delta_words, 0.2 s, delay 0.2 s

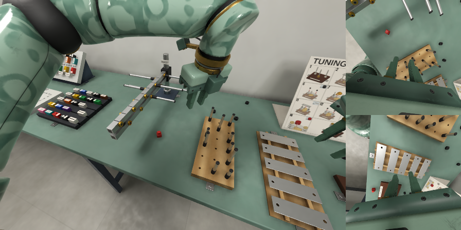R 345 235 156, 5 99 15, -20 -13 97, 28. L 66 227 299, -10 98 19, 88 0 47, 28. Base. Head 17 43. Camera 431, 0 68 73, 100 0 0

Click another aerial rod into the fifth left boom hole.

R right 0 tipaway 0 L right 55 down 20 away 25 tipaway 12 cw 13 tipleft 3 B500500500
